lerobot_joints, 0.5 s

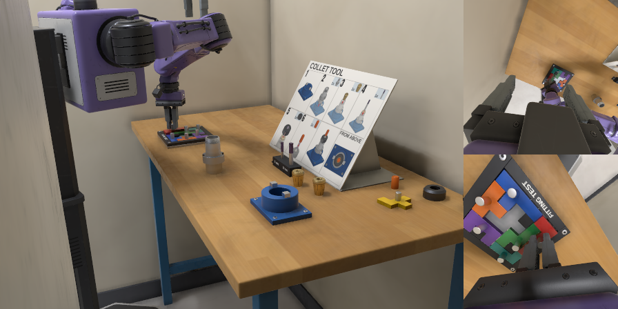R joints 93 -12 68 83 -61 -80 72, 359 150 903, 0 0 -100, -70 72 0, 12. L joints 158 6 8 75 22 -100 37, 541 240 1272, 0 0 -100, 0 -100 0, 94. Torso joints 818. Base. Camera -405 -1316 1333, 54 78 -32, 81 -58 -4
{"right_j1.pos": 92.9, "right_j2.pos": -11.6, "right_j3.pos": 67.6, "right_j4.pos": 83.4, "right_j5.pos": -61.2, "right_j6.pos": -80.0, "right_j7.pos": 71.7, "right_grip.pos": 13, "left_j1.pos": 157.8, "left_j2.pos": 5.8, "left_j3.pos": 8.0, "left_j4.pos": 75.1, "left_j5.pos": 22.5, "left_j6.pos": -100.4, "left_j7.pos": 37.3, "left_grip.pos": 100, "t1.pos": 818.0, "forward.pos": 0.0, "left.pos": 0.0, "turn_left.pos": 0.0}

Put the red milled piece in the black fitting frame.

{"right_j1.pos": 92.1, "right_j2.pos": -12.1, "right_j3.pos": 66.7, "right_j4.pos": 82.6, "right_j5.pos": -62.0, "right_j6.pos": -79.0, "right_j7.pos": 71.2, "right_grip.pos": 0, "left_j1.pos": 157.8, "left_j2.pos": 5.8, "left_j3.pos": 8.0, "left_j4.pos": 75.1, "left_j5.pos": 22.5, "left_j6.pos": -100.4, "left_j7.pos": 37.3, "left_grip.pos": 100, "t1.pos": 818.0, "forward.pos": 0.0, "left.pos": 0.0, "turn_left.pos": 0.0}
